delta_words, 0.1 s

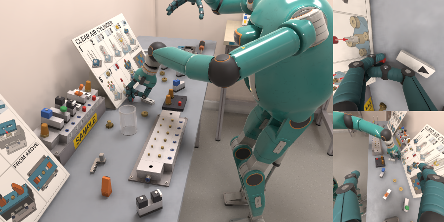R 80 297 1277, -35 52 -78, -93 -8 36, 126, tips 0 -75 146, 12 74 147, -12 74 147. L -125 574 1018, -40 90 14, 86 43 -29, 0, tips 0 -26 110, 12 -16 147, -12 -16 147. Base. Camera 1438, 0 53 85, 100 0 0

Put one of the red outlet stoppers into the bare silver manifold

R right 0 L down 4 tipaway 0t500498495i500503499m500503500
